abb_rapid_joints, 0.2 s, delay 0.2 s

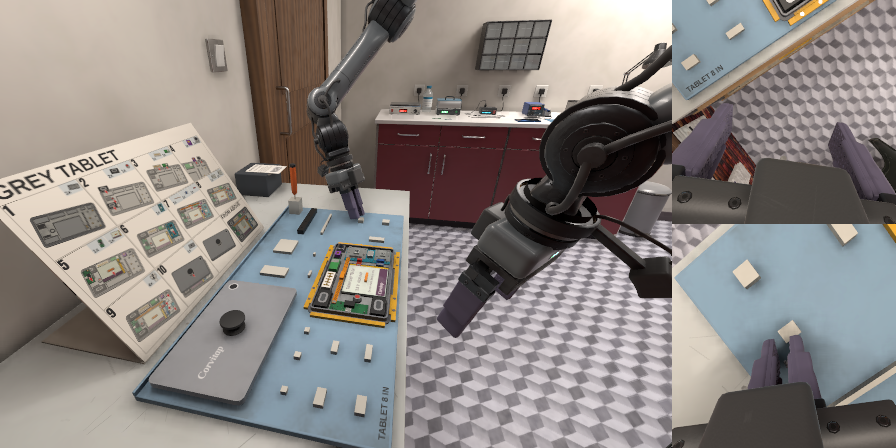R joints 30 39 -80 68 -57 -10 -37, 262 -247 27, -32 22 -92, 57 82 0, 13. L joints -57 20 -3 122 -24 -46 -12, 110 214 138, 18 -21 -96, -77 -64 0, 94. Torso joints 727. Base. Camera 254 511 395, 7 -88 -47, -100 -8 -1
T_ROB_R: MoveAbsJ [30.3,38.6,-79.8,68.5,-57.4,-10.1,-37.3], vmax, fine, tool0;
T_ROB_R: g_MoveTo 12.5;
T_ROB_L: MoveAbsJ [-57.2,19.5,-3.1,121.9,-23.6,-46.2,-11.6], vmax, fine, tool0;
T_ROB_L: g_MoveTo 93.5;
Set_torso [726.9];
Set_base [0.0,0.0,0.0];

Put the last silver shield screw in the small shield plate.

T_ROB_R: g_MoveTo 6.2;
Set_base [0.1,0.0,0.0];
